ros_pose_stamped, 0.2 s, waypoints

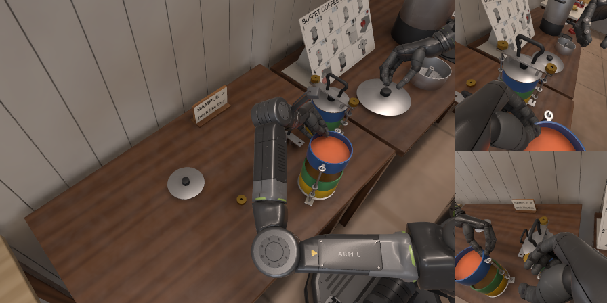R 359 -139 270, -17 74 -65, 98 7 -17, 20, tips 15 29 124, 21 65 125, 4 64 125, -12 65 121, -27 68 110. L 414 62 185, -66 -36 -66, -60 78 17, 0, tips 15 -40 124, 17 -52 125, 3 -53 125, -13 -49 121, -28 -49 110. Base. Camera 181 647 883, 43 -40 -81, -70 -72 -1
right_pose: {position: {x: 0.3594, y: -0.1386, z: 0.2705}, orientation: {x: -0.646, y: -0.641, z: -0.220, w: 0.353}}
right_gripper: {position: 0.0203}
right_thumb: {thumb_x: 0.0148, thumb_y: 0.0291, thumb_z: 0.1245}
right_index: {index_x: 0.0213, index_y: 0.0646, index_z: 0.1250}
right_middle: {middle_x: 0.0040, middle_y: 0.0642, middle_z: 0.1248}
right_ring: {ring_x: -0.0124, ring_y: 0.0650, ring_z: 0.1214}
right_little: {little_x: -0.0271, little_y: 0.0675, little_z: 0.1095}
left_pose: {position: {x: 0.4135, y: 0.0617, z: 0.1846}, orientation: {x: 0.325, y: -0.851, z: 0.055, w: 0.410}}
left_gripper: {position: 0.0000}
left_thumb: {thumb_x: 0.0152, thumb_y: -0.0401, thumb_z: 0.1237}
left_index: {index_x: 0.0170, index_y: -0.0521, index_z: 0.1247}
left_middle: {middle_x: 0.0032, middle_y: -0.0530, middle_z: 0.1250}
left_ring: {ring_x: -0.0128, ring_y: -0.0495, ring_z: 0.1208}
left_little: {little_x: -0.0280, little_y: -0.0495, little_z: 0.1095}
base: {forward: 0.0000, left: 0.0000, turn_left: 0.000}

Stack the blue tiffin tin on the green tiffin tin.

right_pose: {position: {x: 0.3594, y: -0.1387, z: 0.2704}, orientation: {x: -0.645, y: -0.640, z: -0.220, w: 0.353}}
right_gripper: {position: 0.0207}
right_thumb: {thumb_x: 0.0149, thumb_y: 0.0291, thumb_z: 0.1245}
right_index: {index_x: 0.0214, index_y: 0.0654, index_z: 0.1250}
right_middle: {middle_x: 0.0040, middle_y: 0.0643, middle_z: 0.1248}
right_ring: {ring_x: -0.0125, ring_y: 0.0651, ring_z: 0.1214}
right_little: {little_x: -0.0270, little_y: 0.0677, little_z: 0.1095}
left_pose: {position: {x: 0.4132, y: 0.0611, z: 0.1625}, orientation: {x: 0.326, y: -0.852, z: 0.053, w: 0.406}}
left_thumb: {thumb_x: 0.0229, thumb_y: -0.0729, thumb_z: 0.1058}
left_index: {index_x: 0.0190, index_y: -0.0341, index_z: 0.1167}
left_middle: {middle_x: 0.0052, middle_y: -0.0430, middle_z: 0.1196}
left_ring: {ring_x: -0.0128, ring_y: -0.0485, ring_z: 0.1208}
